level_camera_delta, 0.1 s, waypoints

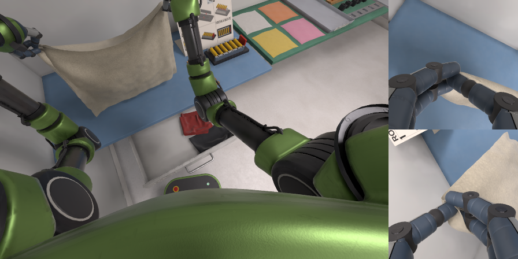R -105 312 664, -30 79 54, 2 57 -82, 0, tips 0 -3 142, 12 0 144, -12 2 145. L -508 312 430, -34 71 62, 71 -24 66, 0, tips 0 1 140, 12 -1 143, -12 -6 145. Base. Head -9 66. Camera 1544, 0 91 41, 100 0 0

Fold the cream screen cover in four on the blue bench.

R481488537t500523485i500482489m500479487 L473488547500501499500t500481488i500514493m500519489 B499500500 E502499
